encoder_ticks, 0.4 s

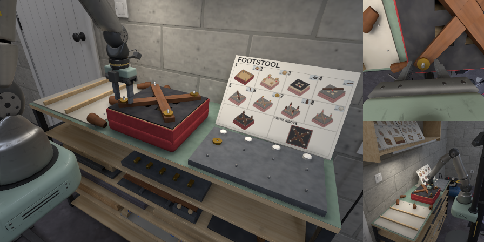R joints -11 18 -7 128 4 34 1, 427 35 132, 0 1 -100, 0 -100 -1, 56. Torso joints 511. Base. Camera -92 -505 457, 75 42 -51, 49 -87 2
1924,2255,1971,3499,2098,2438,2059,56,511,0,0,2048

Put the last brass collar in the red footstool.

1948,2202,1958,3471,2086,2519,2033,56,511,0,0,2048
